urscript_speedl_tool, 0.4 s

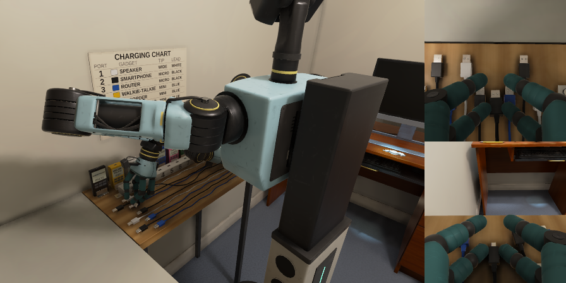R 88 551 1045, 60 41 69, 76 0 -65, 17, tips 19 -17 131, 19 17 131, -19 12 130, -19 -16 131. L -224 527 686, -28 90 -32, -75 0 66, 17, tips 19 17 131, 19 -16 131, -19 -12 130, -19 15 131. Base. Camera 579, 2 42 91, 100 -5 0

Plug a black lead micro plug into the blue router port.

speedl(in_tool([0.000, 0.000, 0.000, 0.00, 0.00, 0.00]), a=5) # right
rq_move(202) # right
set_thumb([0.000, 0.000, 0.000]) # right
set_index([0.000, 0.000, 0.000]) # right
set_middle([0.000, 0.008, 0.004]) # right
set_ring([0.000, 0.003, 0.001]) # right
speedl(in_tool([0.000, 0.000, 0.000, 0.00, 0.00, 0.00]), a=5) # left
rq_move(217) # left
set_thumb([0.000, 0.000, 0.000]) # left
set_index([0.000, 0.000, 0.000]) # left
set_middle([0.000, 0.000, 0.000]) # left
set_ring([0.000, 0.000, 0.000]) # left
set_base([0.000, 0.000, 0.000])
